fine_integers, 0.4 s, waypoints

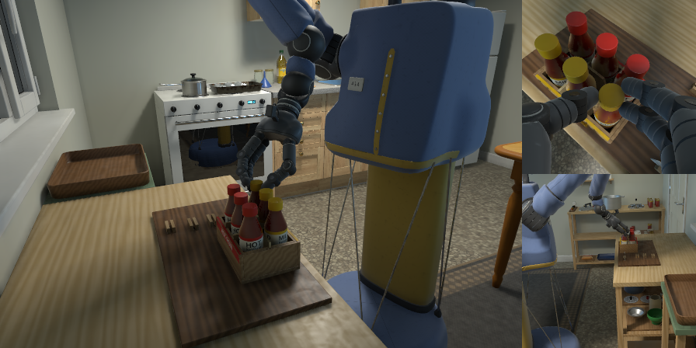R 662 67 154, 65 21 -73, 33 -94 2, 23, tips 0 -22 177, 15 23 178, -15 23 178. Base. Camera 1108 639 443, -58 -74 -35, -78 63 -3
66215,6703,15415,-27844,-4913,-11154,2288,0,-2247,17701,1517,2288,17838,-1517,2295,17813,0,0,0

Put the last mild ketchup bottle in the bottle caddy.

66204,6705,15394,-27850,-4916,-11152,3653,0,-2930,17685,1517,2890,17832,-1517,3120,17808,3,3,3
